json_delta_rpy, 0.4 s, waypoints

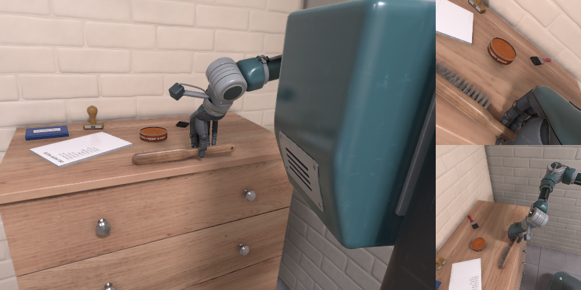R 454 177 30, -1 1 -100, 97 23 0, 12, tips 15 29 125, 21 57 126, 4 55 125, -13 56 121, -28 54 109. Camera -243 255 310, 92 -17 -35, -16 -99 6

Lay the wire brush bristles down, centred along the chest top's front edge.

{"arm": {"position": {"x": 7.1, "y": 2.1, "z": 22.9}, "rotation": {"roll": 0.0, "pitch": -0.1, "yaw": 0.0}, "grip": 0.00, "thumb": {"thumb_x": 3.9, "thumb_y": 34.2, "thumb_z": -14.0}, "index": {"index_x": -1.0, "index_y": -16.6, "index_z": -7.2}, "middle": {"middle_x": 0.9, "middle_y": -7.7, "middle_z": -4.2}, "ring": {"ring_x": 1.0, "ring_y": -4.0, "ring_z": -1.0}, "little": {"little_x": 0.0, "little_y": -2.0, "little_z": 0.0}}}
